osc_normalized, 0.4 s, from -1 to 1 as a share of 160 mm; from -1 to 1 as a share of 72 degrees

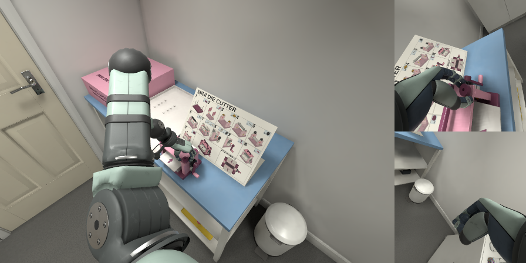R 392 -411 244, -1 0 -100, 94 35 -1, 0, tips 18 37 68, 15 38 104, 5 37 62, -9 34 56. L 322 466 122, 1 1 -100, -84 54 -1, 31, tips 12 -17 105, 20 -61 105, 6 -61 105, -8 -34 55. Base. Head 54 46. Camera 100 66 757, 41 57 -72, 81 -58 0

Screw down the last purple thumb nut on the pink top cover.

[-0.002, 0.000, 0.001, 0.000, 0.000, 0.000, 1.00, 0.000, 0.000, 0.000, 0.000, 0.000, 0.000, 0.000, 0.000, 0.000, 0.000, 0.000, 0.000, 0.001, 0.002, 0.005, 0.000, 0.001, -0.145, 0.58, 0.001, -0.016, -0.003, 0.000, 0.033, 0.000, 0.000, 0.028, 0.000, 0.000, 0.000, 0.000, 0.000, 0.000, 0.000, 0.000, 0.000]
